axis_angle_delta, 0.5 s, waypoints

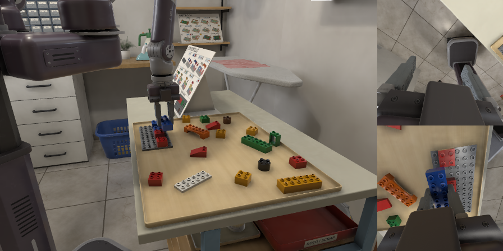R 284 -198 69, -1 -1 -100, -74 67 0, 30. L 411 262 312, -1 0 -100, -27 -96 0, 94. Base. Camera -341 -677 362, 79 49 -37, 52 -85 -2

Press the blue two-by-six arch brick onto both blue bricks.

right position: 3.8 6.4 -1.3; rotation: 0.14 -0.08 -0.99 2.8; gripper: 1.9
left position: 0.0 0.0 0.0
base: 0.0 0.0 0.0
